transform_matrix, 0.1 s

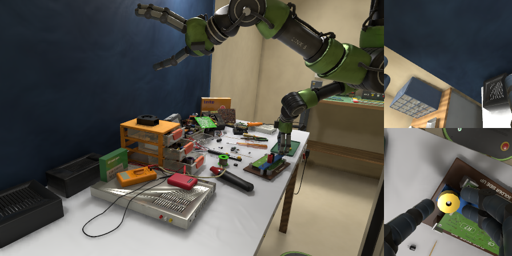R 302 -153 64, -1 1 -100, -40 92 1, 29, tips 0 -24 146, 12 22 147, -12 23 147. L 561 444 495, 93 35 -9, 12 -54 -83, 126, tips 0 75 145, 12 -74 147, -12 -74 147. Base. Camera 170 945 475, 45 -84 -30, -87 -49 3
right matrix: -0.916 -0.400 -0.009 0.302 -0.401 0.916 0.005 -0.153 0.006 0.008 -1.000 0.064; gripper: 0.029; thumb: 0.000 -0.024 0.146; index: 0.012 0.022 0.147; middle: -0.012 0.023 0.147
left matrix: 0.340 0.124 0.932 0.561 -0.767 -0.537 0.351 0.444 0.544 -0.834 -0.088 0.495; gripper: 0.126; thumb: 0.000 0.075 0.145; index: 0.012 -0.074 0.147; middle: -0.012 -0.074 0.147
base: 0.000 0.000 0.000

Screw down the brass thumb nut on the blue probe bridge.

right matrix: -0.452 -0.892 -0.008 0.302 -0.892 0.452 0.006 -0.152 -0.002 0.010 -1.000 0.062; index: 0.012 0.023 0.147
